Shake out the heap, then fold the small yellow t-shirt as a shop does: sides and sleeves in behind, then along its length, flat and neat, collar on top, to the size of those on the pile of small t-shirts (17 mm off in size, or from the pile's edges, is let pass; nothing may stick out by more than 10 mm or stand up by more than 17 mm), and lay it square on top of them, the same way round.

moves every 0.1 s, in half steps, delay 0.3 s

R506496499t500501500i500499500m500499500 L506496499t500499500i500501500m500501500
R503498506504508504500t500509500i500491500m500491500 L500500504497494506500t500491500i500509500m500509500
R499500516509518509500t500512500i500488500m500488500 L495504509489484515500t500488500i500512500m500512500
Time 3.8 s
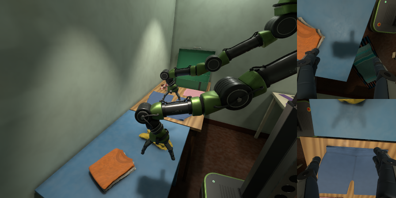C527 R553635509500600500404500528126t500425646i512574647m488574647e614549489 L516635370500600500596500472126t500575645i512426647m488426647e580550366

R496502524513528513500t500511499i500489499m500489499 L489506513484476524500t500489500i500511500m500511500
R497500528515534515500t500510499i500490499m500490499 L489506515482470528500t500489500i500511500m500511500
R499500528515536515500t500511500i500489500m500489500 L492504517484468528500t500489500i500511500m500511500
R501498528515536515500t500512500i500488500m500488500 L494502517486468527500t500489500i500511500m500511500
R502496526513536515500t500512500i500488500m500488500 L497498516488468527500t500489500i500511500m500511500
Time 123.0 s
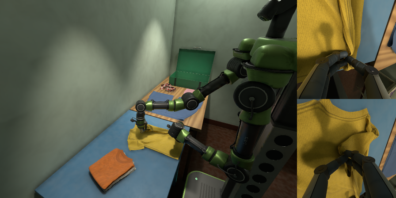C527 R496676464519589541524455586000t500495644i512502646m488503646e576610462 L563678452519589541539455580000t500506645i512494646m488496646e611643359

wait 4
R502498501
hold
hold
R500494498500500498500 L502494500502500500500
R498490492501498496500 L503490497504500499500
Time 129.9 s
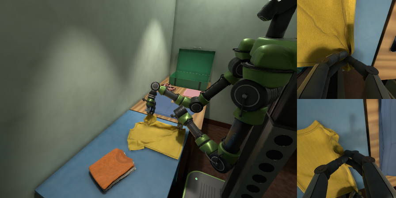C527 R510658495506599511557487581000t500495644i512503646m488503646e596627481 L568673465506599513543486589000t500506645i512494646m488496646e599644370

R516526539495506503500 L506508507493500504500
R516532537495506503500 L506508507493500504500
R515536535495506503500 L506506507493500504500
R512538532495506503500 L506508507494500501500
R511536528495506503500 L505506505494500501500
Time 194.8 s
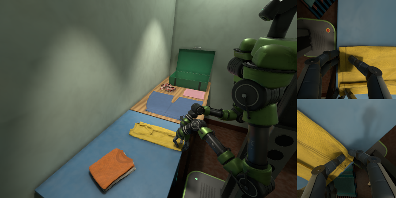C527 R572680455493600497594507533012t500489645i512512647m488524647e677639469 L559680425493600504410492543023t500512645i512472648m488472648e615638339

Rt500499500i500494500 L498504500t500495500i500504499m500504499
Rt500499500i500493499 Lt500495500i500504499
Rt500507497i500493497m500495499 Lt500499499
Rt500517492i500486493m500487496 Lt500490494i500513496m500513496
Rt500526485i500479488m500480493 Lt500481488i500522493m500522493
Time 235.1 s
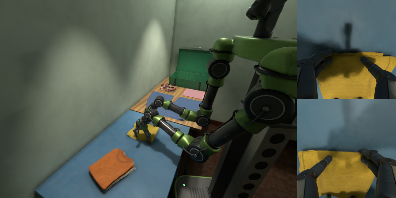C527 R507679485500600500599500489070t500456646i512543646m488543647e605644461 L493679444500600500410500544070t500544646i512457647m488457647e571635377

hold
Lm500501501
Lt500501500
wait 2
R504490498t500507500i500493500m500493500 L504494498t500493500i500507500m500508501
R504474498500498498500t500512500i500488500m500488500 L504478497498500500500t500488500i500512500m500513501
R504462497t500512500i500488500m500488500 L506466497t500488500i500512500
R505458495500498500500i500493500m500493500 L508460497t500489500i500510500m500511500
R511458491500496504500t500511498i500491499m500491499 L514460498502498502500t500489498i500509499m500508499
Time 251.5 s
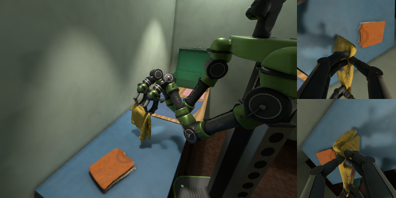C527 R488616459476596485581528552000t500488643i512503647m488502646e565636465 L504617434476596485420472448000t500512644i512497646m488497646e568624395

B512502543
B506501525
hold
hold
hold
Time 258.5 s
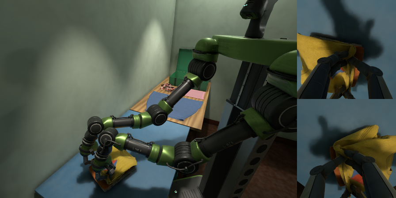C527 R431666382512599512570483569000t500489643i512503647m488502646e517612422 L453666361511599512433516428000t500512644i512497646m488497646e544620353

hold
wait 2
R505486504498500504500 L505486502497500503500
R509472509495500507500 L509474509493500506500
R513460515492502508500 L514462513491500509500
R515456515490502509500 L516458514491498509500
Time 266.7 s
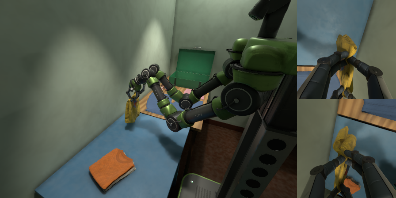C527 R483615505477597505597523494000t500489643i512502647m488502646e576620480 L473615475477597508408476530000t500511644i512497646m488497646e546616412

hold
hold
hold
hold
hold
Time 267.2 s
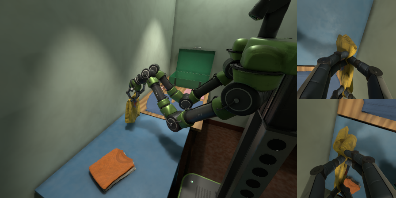C527 R483615505477597505597523494000t500489643i512502647m488502646e576620480 L473615476477597508408476530000t500511644i512497646m488497646e547616412

hold
hold
hold
hold
hold
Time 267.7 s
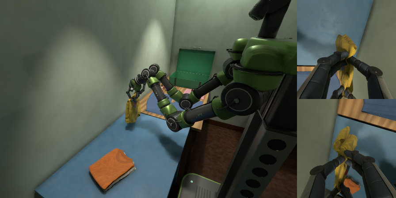C527 R483615505477597505597523494000t500489643i512502647m488502646e576620480 L473615476477597508408476530000t500511644i512497646m488497646e547616412

hold
hold
hold
R489504499 L487504499
R477510498500502500500 L473508501500502500500
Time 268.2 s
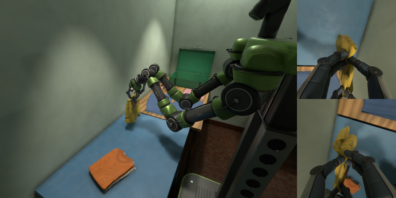C527 R483615505477597505597523494000t500489643i512502647m488502646e576620480 L473615476477597508408476530000t500511644i512497646m488497646e547616412

R468516498500504500500 L465514499
R468518498500504502500 L467518498500504500500
R474520496500504502500 L473522499
R481522497500504502500 L481524497
R486526495 L486528495
R491532496 L490532494
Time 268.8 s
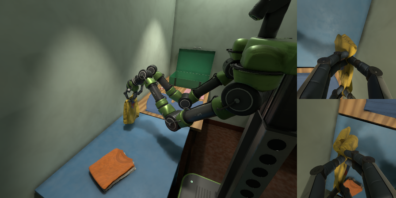C527 R479617505477597505597523493000t500489643i512502647m488502646e574619479 L469617476477597508408476531000t500511644i512497646m488497646e544615411

R495534495 L493534496
R497536495 L497536495
R503536495 L503534495
R511532493 L511532493
R520530491 L520530491
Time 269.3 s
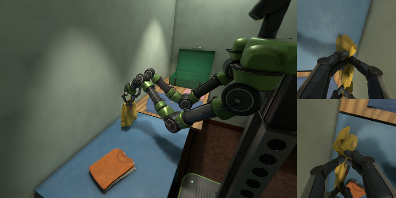C527 R475623504477597505597524491000t500489643i512502647m488502646e575620478 L464623475477597508408476532000t500511644i512497646m488497646e544616409

R530528488 L528528489
R534528487 L534528487
R536528489 L536528487
R534530487 L536530487
R534530487 L534530487
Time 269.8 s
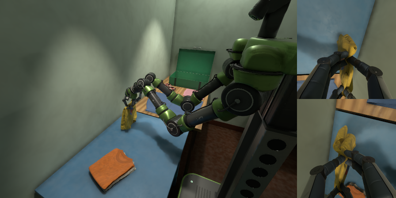C527 R477632503476597505597524491000t500489643i512502647m488502646e580624476 L467632474477597508408476532000t500511644i512497646m488497646e547621406

R534532487 L534532487
R534530487500498502500 L534532487
R536532487 L534532487500502502500
R536532487 L536532487
R536532487 L535532485
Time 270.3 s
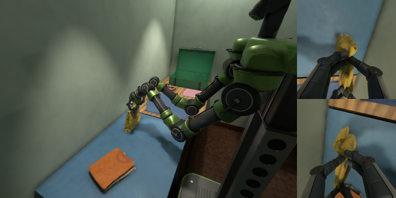C527 R484639500476597505597524491000t500489643i512502647m488502646e588630474 L474639472477597508408476532000t500511644i512497646m488497646e553626402

R536532487 L537532484
R538534486500498502500 L538534486
R538534486 L538534486500500502500
R538534486 L536534487
R538534486500500502500 L535534485
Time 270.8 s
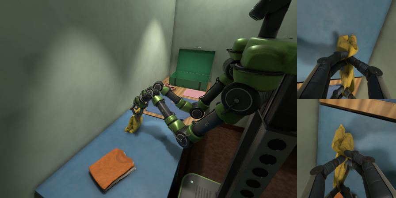C527 R492646498475597505596525492000t500489643i512502647m488502646e597635471 L481646469476597508409475533000t500511644i512497646m488497646e560632396

R538534486 L538534486500500502500
R538536486500500502500 L538536486
R538536486500500502500 L538538486500500502500
R538536486 L538536486502500501500
R536536487500500502500 L538536486
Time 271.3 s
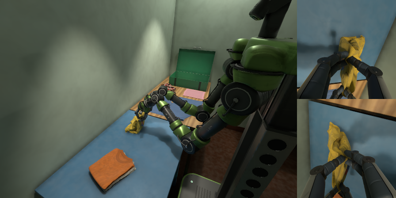C527 R500654495474596505596527493000t500489643i512502647m488502646e607639468 L489654466475596509409474533000t500511644i512497646m488497646e567636390

R536536487 L535536485500500502500
R536536487500500502500 L535536485500500502500
R536534487500500502500 L534534487501500504500
R534532487501500504500 L534532487
R532530488501500504500 L532530488501500504500
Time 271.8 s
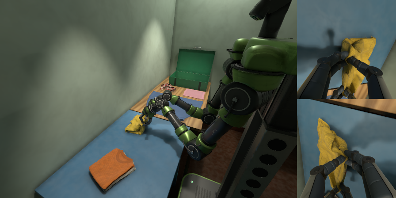C527 R508662492472596506596528493000t500489643i512502647m488502646e618642465 L497662463474596510410472532000t500511644i512497646m488497646e573640383

R532532488501500504500 L532530488501500504500
R530530488501500504500 L532530488501500504500
R530530488501500506500 L528528489501500504500
R528528489 L528528489501500504500
R529528491501500504500 L528528489503500503500
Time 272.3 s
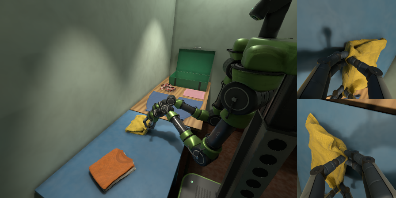C527 R515670490470595506595530493000t500489643i512502647m488502646e629643462 L505670461471595510410470532000t500511644i512497646m488497646e579642377

R527524491501500504500 L526526489501500504500
R519516493 L519518493
L509508496500500502500
hold
hold
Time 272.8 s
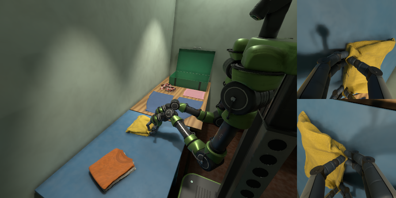C527 R521676487467594507594533494000t500489643i512502647m488502645e638644459 L510676458469594511411467532000t500511644i512497646m488497646e583643371

hold
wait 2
Rt500520490i500482490m500484491 L504498499t500479489i500517490m500516491
R503498497t500507497i500498496m500499497 Lt500493496i500502496m500501497
Rt500491502i500516500m500517501 L505498497t500509501i500485500m500484501
R505498497t500485502i500520500m500522501 Lt500515502i500479500m500479501
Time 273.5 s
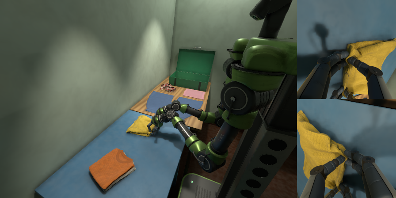C527 R522677487467594507594534494000t500489643i512502647m488502646e639644459 L511677458468594511411466531000t500511644i512497646m488497646e583643370

R506498499t500482503i500522500m500523501 L505498497t500517503i500479501m500479501
R506498499t500491501i500512500m500512500 Lt500510501i500488500m500488500
R506498499m500504500 L506498499t500503500i500496500m500496500
hold
R503498497 L505498497i500501500
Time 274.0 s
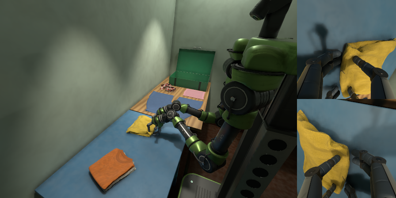C527 R522677487467594507594534494032t500474645i512523646m488524646e640644459 L512677458468594511411466532032t500525645i512476646m488476647e584643369

R503498497
R503498497i500499500 L503498497
hold
L502498500
hold
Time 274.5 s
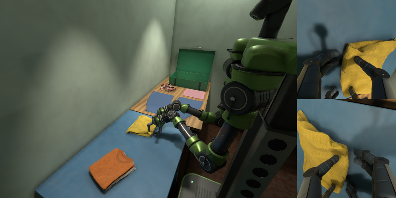C527 R523677487467594507594534494035t500473645i512526646m488525646e640644458 L513677458468594511411466532035t500527645i512475646m488475647e584643369

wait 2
R504484499501502496500 L503484497499500496500
R506470499500502492500 L503470497498500492500
R503458497501502489500 L503460497498500490500
R501458498501500489500 L501460498496500491500
R501462498501500489500 L501460498496500491500
R500464502501500487500 L500464498495500489500
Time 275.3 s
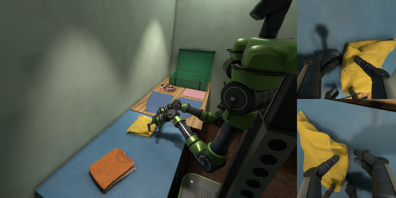C527 R524675486469595507595532493035t500474645i512525646m488525646e640644459 L513675457470595511411468532035t500527645i512475646m488475647e584643370

R494466508501498489500 L491464498497496488500
R485464516499496490500 L481466497499490490500
R474466529500494492500 L464466495500486492500
R463466540498494490500 L447466495500486492500
R453470551498494492500 L435470496500486492500
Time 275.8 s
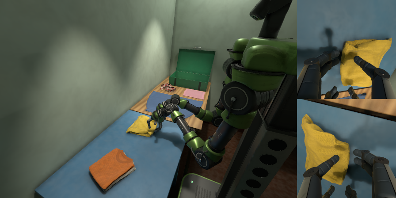C527 R524667487477597508597524493035t500474645i512525646m488525646e633644460 L513667457477597508408476532035t500527645i512475646m488475647e581642374

R448472554498492492500 L427474496500486492500
R446478557500492492500 L424478494500486492500
R448482554500492492500 L425484496500486492500
R451490550498494492500 L429490497500484492500
R455494549499494494500 L432494499500482494500
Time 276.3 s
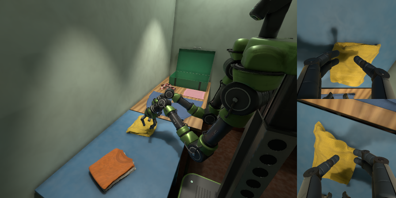C527 R515660496483598506599517498035t500474645i512525646m488525646e617642466 L502660456483598506404482522035t500527645i512475646m488475647e573640383

R454498547499494494500 L434498500501480496500
R456500546499494496500 L434500500499478496500
R454502545499492496500 L433502503499478496500
R454506545501492496500 L431504503500478494500
R454508545500492494500 L431508505500480494500
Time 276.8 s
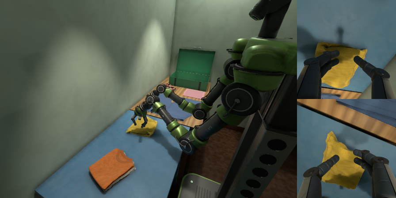C527 R504658508489599504599511503035t500474645i512525646m488525646e602637474 L485658456489599504401489510035t500527645i512475646m488475647e562635391

R457510542 L433510505501480496500
R470508528500496498500 L455508503501486498500
hold
hold
L501496498
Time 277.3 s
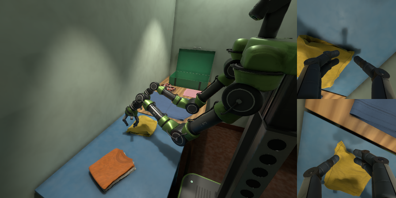C527 R495660517493600503599507508035t500474645i512525646m488525646e590629482 L472660457493600502400493495035t500527645i512475646m488475647e551627398

hold
R500500498500502500500 L500500500500502498500
R490506494499508496500 L496506509498508492500
R482514492498514492500 L494512518497514486500
R477518489497518488500 L491516523496520483500
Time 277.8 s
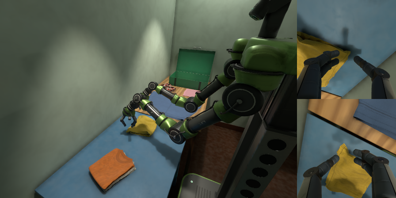C527 R492660520493600503599507509035t500474645i512525646m488525646e589628483 L467660458493600503401494490035t500527645i512475646m488475647e549626399

R477522489497520486500 L491518523497522480500
R479522489497522488500 L493520520497522480500
R483522490497522488500 L492520518497520480500
R485522491497520488500 L496520516497520480500
R490522492497520488500 L497518513497520480500
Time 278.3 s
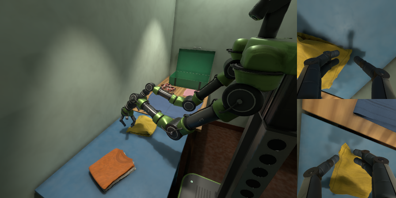C527 R488664519500600501600500499035t500474645i512525646m488525646e584625483 L466663461504600500400504501035t500527645i512475646m488475647e544621402

R492524494498516492500 L498520509498516484500
R496526493500510494500 L498522507499512490500
R497526495501506496500 L499524504500508492500
R497524495501506496500 L499522504500506494500
R497526497499506496500 L500524502500504494500
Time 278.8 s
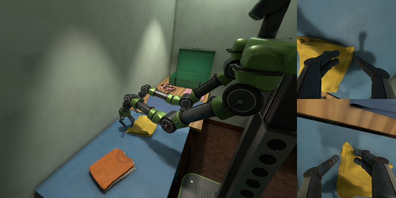C527 R485669517508600498598491484035t500474645i512525646m488525646e578621483 L465668465518598496403519516035t500527645i512475646m488475647e536613407

R499528496499506496500 L500524502500504494500
R500528498499506496500 L500526500500506494500
R501526498 L500524500499506494500
R501518498501504498500
L504506499
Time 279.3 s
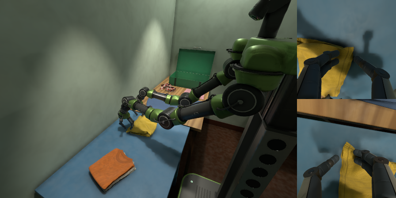C527 R484675516512599497597488479035t500474645i512525646m488525646e576619483 L464673466523597494405524520035t500527645i512475646m488475647e533608409

hold
hold
hold
hold
hold
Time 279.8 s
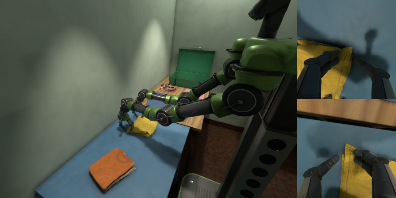C527 R484680516514599497596486476034t500474645i512525646m488525646e575618483 L464678467526596493407527523035t500527645i512475646m488475647e531605410

hold
L503496497
hold
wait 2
R502500500t500504500i500497500m500497500 L504498499t500496500i500503500m500504500
R502504500i500496500m500496500 Li500504500m500505500
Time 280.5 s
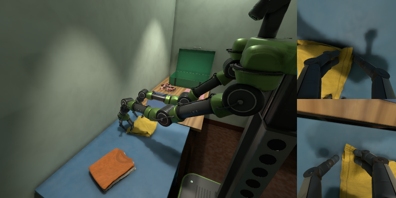C527 R484680516514599497596486476034t500474645i512525646m488525646e575618483 L464677467526596493407527523035t500527645i512475646m488475647e531605410

R504504499t500504500m500496500 L506498499t500496500m500505500
R507502496t500504500i500496500m500496500 L505500497t500496500i500504500m500505500
R509502496t500504500i500496500m500496500 L507500496t500496500i500504500m500505500
R509502496t500504500m500496500 Lt500496500i500504500m500505500
R510502498t500504500i500496500m500496500 L505500497t500496500i500504500m500505500
R510502498t500504500m500496500 L505500497t500496500i500504500m500505500
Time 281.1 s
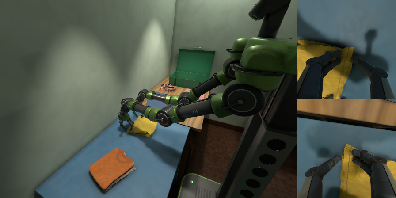C527 R484680516513599497596486476026t500478645i512521646m488521646e575618483 L465677467526596493406527523026t500522645i512479646m488480647e531606410

R510502498t500504501i500496501m500496501 L505500497t500496500i500504500m500505500
R510502498t500503501i500496501m500496501 L506500499t500496500i500504500m500505500
R512502497t500504500i500496500m500495500 L506500499t500496500i500504500m500505500
R512502497t500505500i500494500m500494500 Lt500496500i500504500m500505500
Rt500505500i500495500m500494500 L505498497t500496500i500504500m500506499
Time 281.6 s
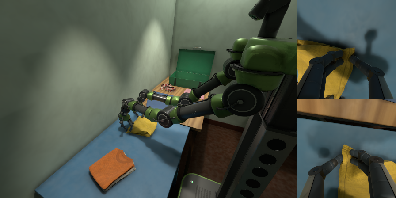C527 R485680516513599497596486476015t500484645i512516646m488516647e576620482 L466678466526596493407527523013t500516645i512484646m488487647e532607409

Rt500504500i500495500m500494500 Lt500496500i500504500m500506499
Rt500505500i500495500m500494500 Lt500496500i500504500m500505500
Rt500505500i500494500m500493499 Lt500495500i500504500m500505500
Rt500506500i500494500m500495499 Lt500495500i500505500m500505500
Rt500502499i500493499m500498499 Lt500494500i500505500
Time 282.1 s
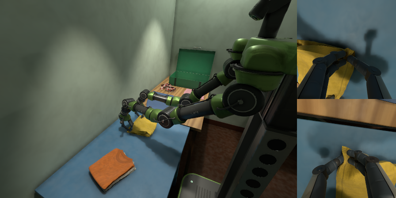C527 R487680515514599497596486476002t500490646i512509647m488509647e577621482 L466678466526596493406527523001t500510645i512490646m488494646e533608409

Rt500512494i500490495m500489495 Lt500493499i500505500
Rt500523487i500482490m500480490 Lt500498499i500505500m500504498
Rt500530481i500477486m500475486 Lt500487493i500508496m500513494
Rt500528482 Lt500477486i500516491m500521489
Rm500476487 Lt500469480i500522487m500527485
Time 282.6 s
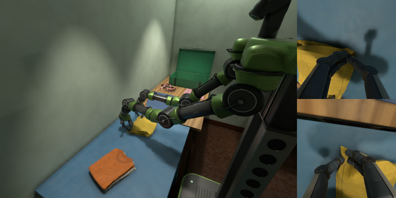C527 R487680515514599497596486476000t500492646i512505648m488507647e577620482 L466678466526596493407527523000t500507647i512495647m488495649e533608409

Li500520488
Lt500472482
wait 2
R503496497498498500500 L503492497
R505486495 L505484497500502502500
R507476494 L507476496501502504500
R509470494500498500500i500478488 L509472496501502504500
R509468494 L511470495501502504500
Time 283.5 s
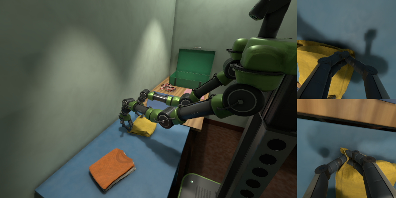C527 R487680515514599496596486477000t500495645i512504646m488505647e577621482 L466677466526596493407527523000t500505645i512498646m488497648e533608409

R509468494498496500500 L509470496501502504500
R507470494 L509472494501502504500
R507470496 L509472494501502504500
R507470494498498500500 L509472496501502504500
R507470494 L509474496501502504500
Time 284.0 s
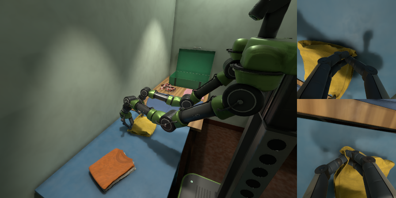C527 R488674514513599496597486479000t500495644i512503646m488504647e579622481 L468672466523597493406524524000t500505645i512498646m488497648e536612407

R505476495 L507478496501502504500
R503486497
hold
hold
R502498500
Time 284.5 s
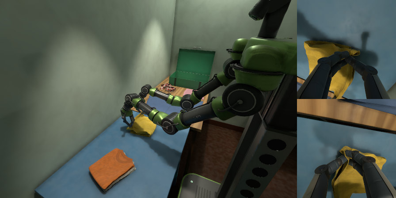C527 R489668513513599495597486480000t500495644i512503646m488504647e579622481 L469666465520598494406521526000t500505645i512498646m488497648e539615405

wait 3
R502498500
hold
hold
R505478497500498502500 L509480496500502502500
R509460494 L516464490501502506500
R514446490500496502500 L524450488502502508500
R519444487 L529450484502502508500
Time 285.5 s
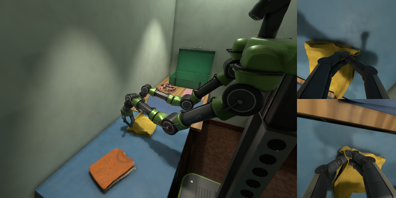C527 R489668513513599495597486480000t500495644i512503646m488504647e579622482 L469666465520598494406521526000t500505645i512498646m488497648e539616405

R523446486502496501500 L535452483501504506500
R527450485 L539456482501504506500
R531456484 L541458481501504506500
R535458483500496500500 L543460481501502506500
R541458481501494504500 L548460479502502508500
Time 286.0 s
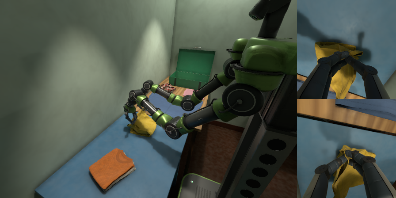C527 R493657511512599496598488483000t500495644i512503646m488504647e581624481 L475656462515599495405515528000t500505645i512498646m488497648e543621403

R548460479501492506500 L555462480502500508500
R561462478502490508500 L562462476502500508500
R568462476502490508500 L570462474504500507500
R576464475501490510500 L576466473504500509500
R579468472501490510500 L578470472502500510500
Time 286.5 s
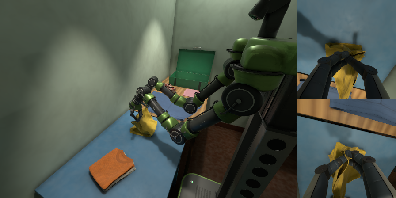C527 R501648508509600498599491486000t500495644i512503646m488504647e586627479 L485648458509600497405509530000t500505645i512498646m488497648e551627399

R581476471500490508500t500526484 L578476474502500508500
R579484472502490508500 L578484472502500508500
R576494473502492508500 L576494473502500508500
R576502473502492508500 L576502473502500508500
R576508473502492508500 L576508473502500508500
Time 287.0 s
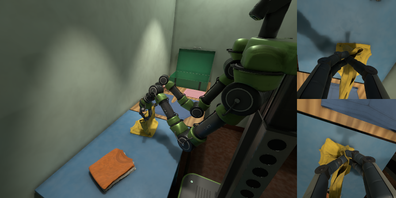C527 R518641502501600499600499494000t500495644i512503646m488504647e598635475 L501641452501600499405502530000t500505645i512498646m488497648e561634393

R576512473502490508500 L576512473502500508500
R574516473502490508500 L574516473502500508500
R574520473501492506500 L572520474502500508500
R570522474501492506500 L570522474503500505500
R566524477504492507500 L566524475503502505500
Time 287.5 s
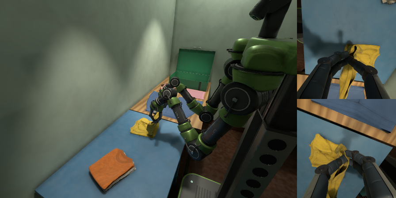C527 R534642496494600501600506501000t500496644i512503646m488504647e615641469 L517642446495600501405495530000t500505645i512498646m488498648e573639384

R561526478504492507500 L563526478504500507500
R559530479504494507500 L559532479502500508500m500524486
R555534480502494508500 L555536480502500508500
R553540480502494508500 L553540480502500508500
R551544481502494508500 L549544481504500507500
